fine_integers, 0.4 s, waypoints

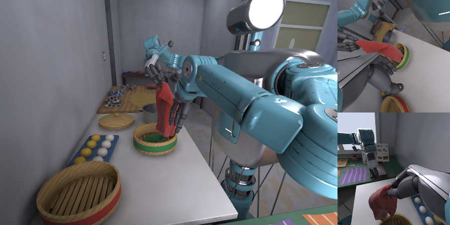R 411 -84 1142, -42 36 -84, 65 76 0, 0, tips 15 39 125, 22 49 125, 7 48 125. L 387 107 1034, 23 3 -97, 2 100 4, 40, tips 15 -19 124, 21 -74 125, 4 -74 125. Base. Camera 510 601 1274, -18 -92 -36, -98 18 3
41108,-8388,114212,-8938,-24248,-2664,0,1477,3874,12516,2196,4900,12528,683,4832,12519,38660,10661,103407,379,29132,509,4034,1526,-1877,12432,2137,-7417,12515,418,-7406,12483,0,0,0

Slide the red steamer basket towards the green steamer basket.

41014,-9338,114579,-9059,-24111,-2781,39,1891,6884,11146,1833,2871,11552,522,3934,12025,42086,12241,101800,-4039,29306,1474,4039,1541,-1887,12434,2140,-7410,12517,421,-7399,12488,-12,-1,1
